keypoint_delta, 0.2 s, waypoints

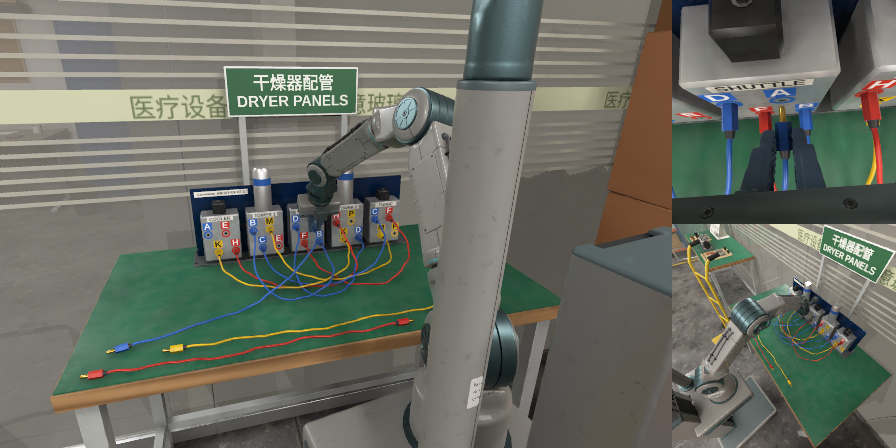R -59 429 1099, -15 86 48, 96 0 29, 14. Camera 535, 0 36 93, 100 -1 0

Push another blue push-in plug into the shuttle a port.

R499500508512500504486500496
